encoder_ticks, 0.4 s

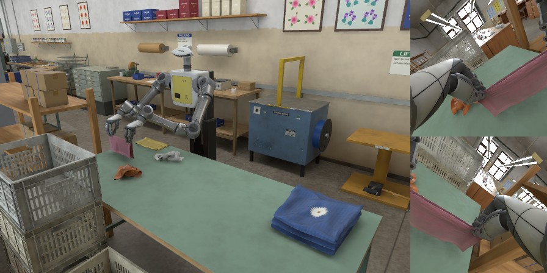R joints 38 27 -42 104 4 -78 56, 717 -126 941, 27 1 -96, 96 0 27, 1, tips 17 39 135, 24 56 136, 8 56 137, -11 51 131. L joints 38 19 -41 101 -1 -80 54, 716 78 938, 28 -1 -96, -96 0 -28, 0, tips 17 -39 135, 25 -55 136, 8 -56 137, -11 -52 132. Torso joints 750. Base. Camera 1750 1651 1600, -71 -62 -33, -65 76 -1
2475,2356,1574,3235,2090,1157,2684,1,17,39,135,24,56,136,8,56,137,-11,51,131,2479,2266,1581,3195,2031,1134,2664,0,17,-39,135,25,-55,136,8,-56,137,-11,-52,132,750,0,0,2048

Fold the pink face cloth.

2473,2358,1571,3239,2088,1157,2680,0,20,74,119,20,35,127,6,43,130,-11,51,131,2478,2267,1578,3198,2027,1131,2662,0,21,-74,119,20,-35,127,6,-44,130,-11,-52,132,750,0,0,2048
